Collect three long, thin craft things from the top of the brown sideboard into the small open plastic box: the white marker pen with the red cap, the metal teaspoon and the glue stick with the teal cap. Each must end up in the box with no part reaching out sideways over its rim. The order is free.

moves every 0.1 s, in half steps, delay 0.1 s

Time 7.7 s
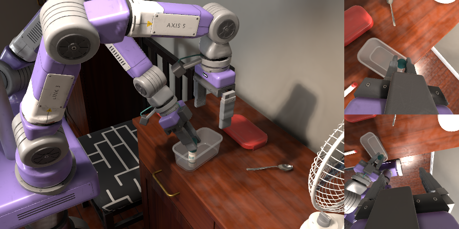C535 R523635438500600500548500413094e452568412 L515681464554582478463500407023e434582499

hold
L500504500
L500504500
hold
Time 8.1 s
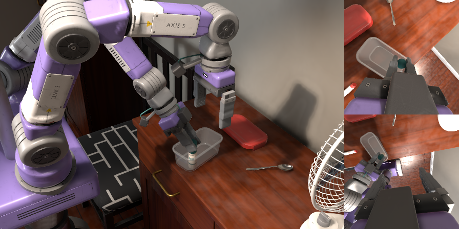C535 R523635438500600500548500413094e452568412 L515682464554581478462500407029e434582498

hold
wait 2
L500492500
L500480500
L500460503
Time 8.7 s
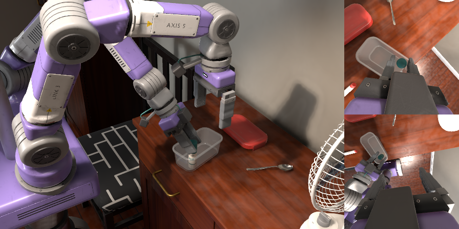C535 R523635438500600500548500413094e452568412 L515682464554582478462500407035e434582498

L497444509503502503504
L489452531510508510500
L481470557519514515507
L470498591527524524500
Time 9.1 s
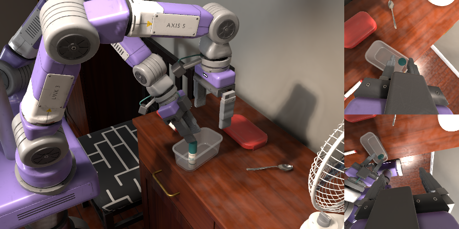C535 R523635437500600500548500413094e452568412 L514672466551584480460502408035e431579507

L462518614532532531500
L457530628534536536500
L457530631533538538500
L457534625529538539500
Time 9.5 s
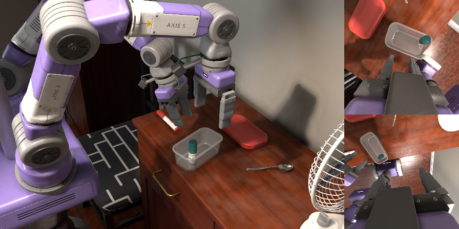C535 R523635438500600500548500413094e452568412 L507674490529595492440512421042e430582522

L458540618526536539500
L465548602519532535500
L471554581515524528500
L482556550509514517500
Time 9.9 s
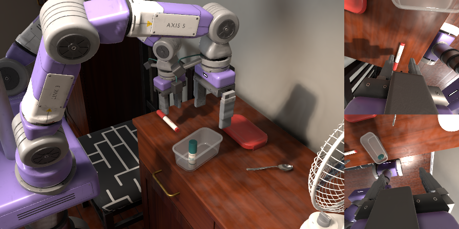C535 R523635438500600500548500413094e452568412 L498682515501600506419505442042e434589531

L490554524504506507500
L496544510503502503500
L499530504
L500514500
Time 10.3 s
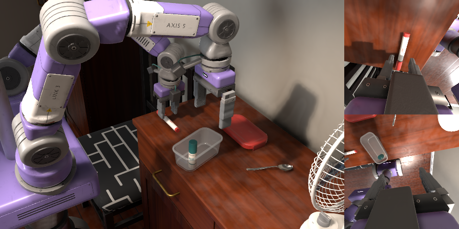C535 R523635438500600500548500413094e452568412 L495693522493599510415500448042e438595533

hold
hold
hold
L501506499500500500497
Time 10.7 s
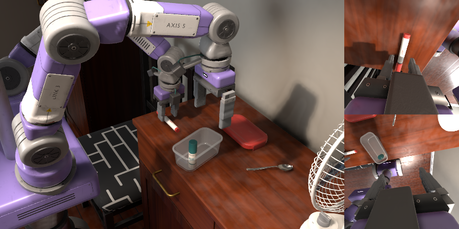C535 R523635438500600500548500413094e452568412 L495695522494599511415500448042e439596533

L500514500500500500495
L500520500
L500524500
L500520500
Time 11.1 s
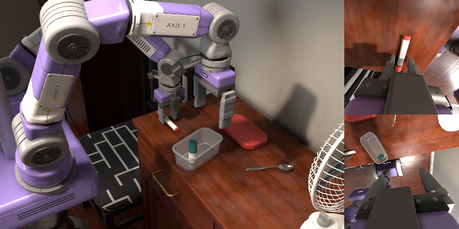C535 R523635438500600500548500413094e452568412 L495698522494599511415500448037e440597533

L499512501
hold
L500502500
L500500500500500500463
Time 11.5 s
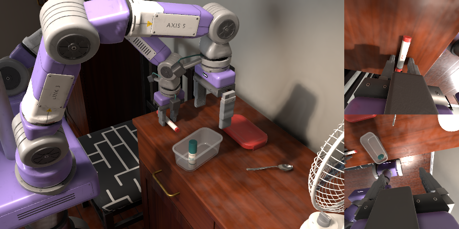C535 R523635438500600500548500413094e452568412 L495701522494599511415500448037e441598533

L500500500
hold
hold
hold
hold
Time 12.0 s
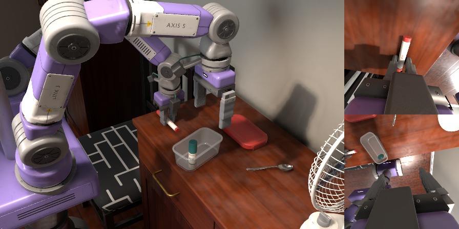C535 R523635438500600500548500413094e452568412 L495701522494599511415500447018e441598533

hold
hold
L500492500
L501480499
L503458494499496499500
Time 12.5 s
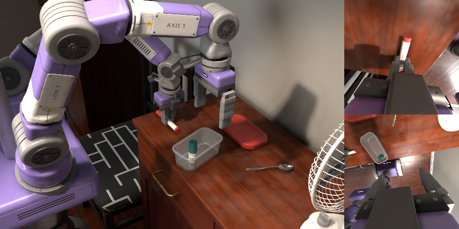C535 R523635438500600500548500413094e452568412 L495700522493599511415500447016e441598533

L504442490499490499500
L512440476499474499500
L521450456499458499500
L530460440497444497500
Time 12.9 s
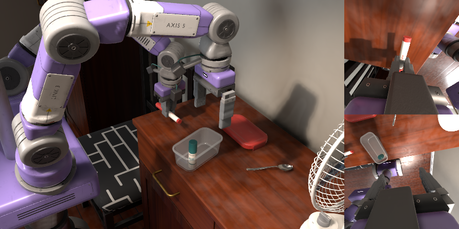C535 R522635438500600500548500413094e452568412 L497689519494599509420501439016e438593531

L534468433497434497500
L534468430497430497500
L534466430496430499500
L534464430496430499500
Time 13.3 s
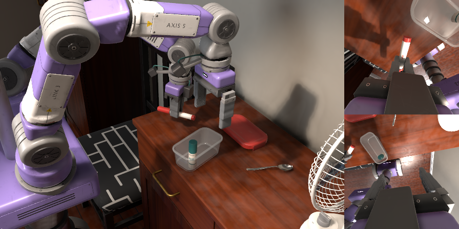C535 R523635438500600500548500413094e452568412 L503681506493600504457500410016e441593521

L534466430496428501500
L534470430497428503500
L536474432497430503500
L534482433497434503500
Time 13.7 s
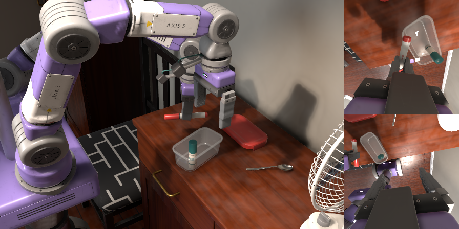C535 R523635438500600500548500413094e452568412 L511674490491600497509498400016e446597510

L532488439499438504500
L523492453499452504500
L515496470499470501500
L505498486499486501500
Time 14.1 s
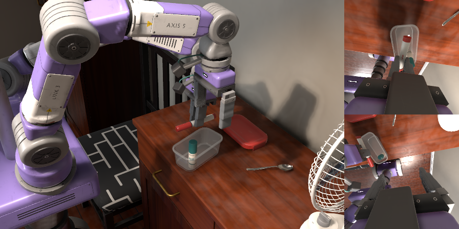C535 R523635438500600500548500413094e452568412 L517671477491599492551498414016e450604500

hold
hold
L501512501
L501528501
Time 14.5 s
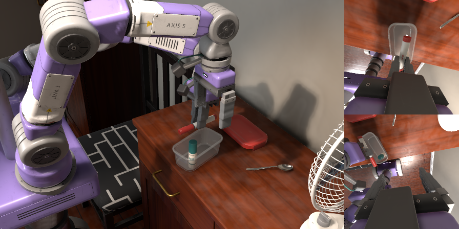C535 R523635438500600500548500413094e452568412 L518671475491599491556498417016e451606499

L501550501
L499564501
L499572501
L500570500
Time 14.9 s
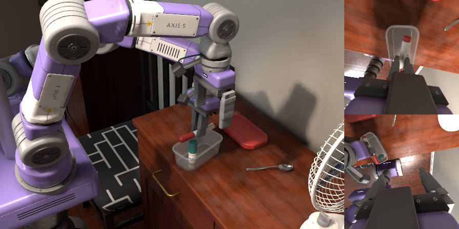C535 R523635438500600500548500413094e452568412 L518680476491599491556498417016e452609499

L500560500
L500552500e507522507
L501542501
L500534500
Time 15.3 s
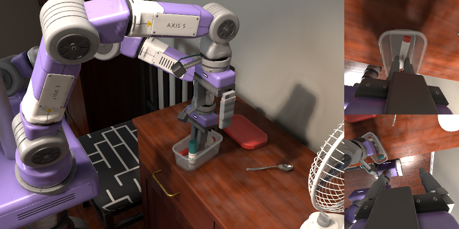C535 R523635438500600500548500413094e452568412 L518694476491599491556498417016e454614500

L501520499
L500512500500500500511
L500504500
hold
